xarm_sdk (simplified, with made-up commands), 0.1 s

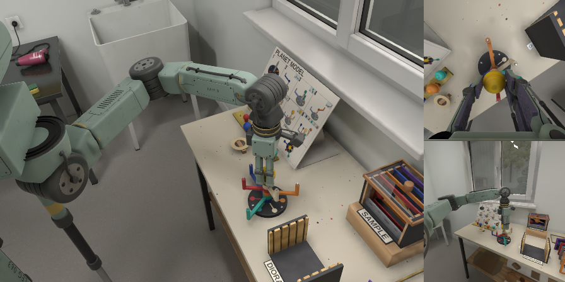R 708 16 125, 0 0 -100, -51 -86 0, 42. Base. Camera 523 -578 801, 7 75 -66, 98 -19 -11
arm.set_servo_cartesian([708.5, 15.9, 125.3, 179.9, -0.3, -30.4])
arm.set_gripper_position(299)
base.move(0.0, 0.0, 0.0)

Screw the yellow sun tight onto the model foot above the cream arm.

arm.set_servo_cartesian([708.5, 16.9, 125.3, 180.3, 0.0, -41.9])
arm.set_gripper_position(230)
base.move(0.1, -0.2, 0.0)
